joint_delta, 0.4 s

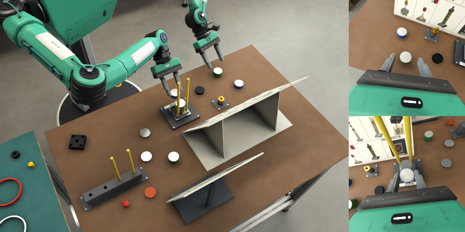R joints 87 5 -106 105 -136 100 123, 557 40 109, 67 -24 -70, -33 -94 1, 41. L joints 88 69 -117 125 21 -46 -101, 565 311 67, 70 -12 -70, -17 -98 0, 63. Torso joints 605. Camera 1061 -548 1080, -36 42 -83, 76 65 0

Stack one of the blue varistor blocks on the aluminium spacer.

R500503499503498500500481 L500499501501500498501500
